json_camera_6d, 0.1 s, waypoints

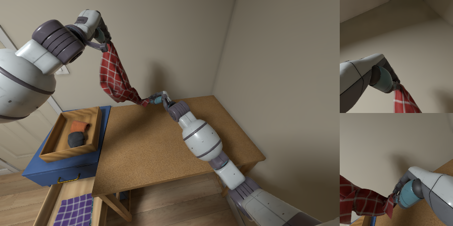R -121 -79 792, -87 10 48, 30 -67 68, 0, tips 22 51 151, 29 71 154, 6 70 154. L -271 -326 551, 2 -11 99, 2 99 11, 0, tips 18 -49 154, 26 -62 154, 6 -61 154. Base. Head -12 41. Camera 1507, 0 -75 -66
{"right": {"position": [-0.121, -0.079, 0.792], "rotation": [-0.391, -0.736, -0.552, 0.301, -0.669, 0.679], "gripper": 0.000, "thumb": [0.022, 0.051, 0.151], "index": [0.029, 0.071, 0.154], "middle": [0.006, 0.070, 0.154]}, "left": {"position": [-0.271, -0.326, 0.551], "rotation": [1.000, -0.022, -0.020, 0.024, 0.994, 0.106], "gripper": 0.000, "thumb": [0.018, -0.049, 0.154], "index": [0.026, -0.062, 0.154], "middle": [0.006, -0.061, 0.154]}, "base": [0.000, 0.000, 0.000], "head": [-0.201, 0.721]}

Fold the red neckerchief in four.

{"right": {"position": [-0.139, -0.064, 0.794], "rotation": [-0.343, -0.772, -0.535, 0.294, -0.629, 0.720], "gripper": 0.000, "thumb": [0.024, 0.069, 0.144], "index": [0.029, 0.056, 0.148], "middle": [0.007, 0.064, 0.150]}, "left": {"position": [-0.262, -0.327, 0.552], "rotation": [1.000, -0.002, 0.010, 0.001, 0.995, 0.098], "gripper": 0.000, "thumb": [0.025, -0.080, 0.142], "index": [0.028, -0.044, 0.147], "middle": [0.007, -0.054, 0.150]}, "base": [0.000, 0.000, 0.000], "head": [-0.193, 0.726]}
